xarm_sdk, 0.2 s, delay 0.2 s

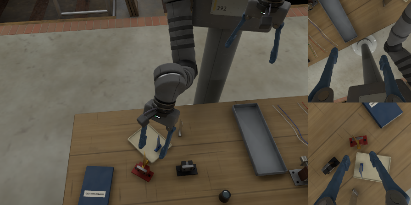R 609 -231 66, 38 -14 -92, -34 -94 0, 59. L 338 34 281, 0 0 -100, -38 -93 0, 124. Camera 954 -163 770, -60 -11 -79, -16 99 -1
right.set_servo_cartesian([609.2, -231.2, 66.2, -180.0, -23.7, -20.0])
right.set_gripper_position(406)
left.set_servo_cartesian([338.4, 33.8, 280.9, 179.9, 0.0, -22.3])
left.set_gripper_position(850)

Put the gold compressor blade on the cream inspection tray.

right.set_servo_cartesian([630.9, -240.5, 46.4, -180.0, -23.7, -20.5])
right.set_gripper_position(153)
